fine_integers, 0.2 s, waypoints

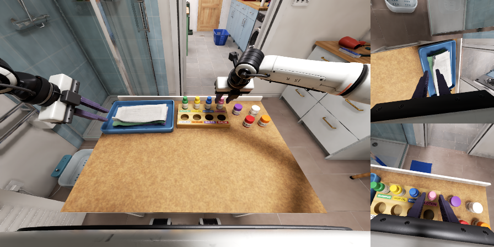R 618 -180 89, 47 0 -88, 0 -100 0, 43. L 479 314 132, 43 -21 -88, 90 2 43, 24. Base. Head 0 50. Camera 147 0 476, 64 0 -76, 0 -100 0
61773,-17991,8941,30471,44,7587,4337,47941,31409,13242,19084,18567,2234,2391,0,0,0,-16,8709

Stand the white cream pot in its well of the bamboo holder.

60606,-18732,11901,30474,55,7601,4837,47947,31419,13218,19085,18568,2237,2391,-21,2,-1,-11,8709
